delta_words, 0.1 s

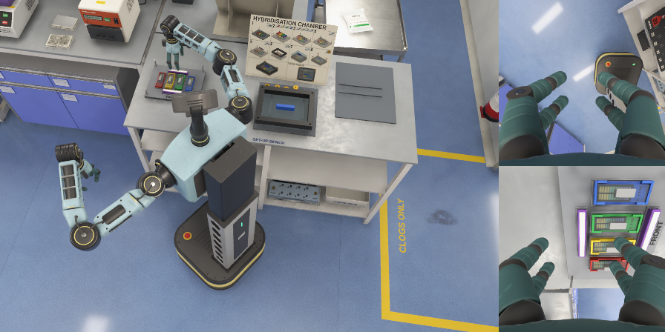R -317 1548 1443, 0 100 0, -13 0 -99, 80, tips 19 -49 132, 19 47 132, -19 47 132, -19 -47 132. L -604 1499 747, 0 100 0, 68 0 73, 38, tips 19 27 131, 19 -27 131, -19 -27 131, -19 27 131. Base. Camera 1660, 2 88 48, 100 -3 0

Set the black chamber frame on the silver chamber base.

R open 31t500485499i500517500m500517500r500483500 L right 0 close 1i500499500m500499500r500500500
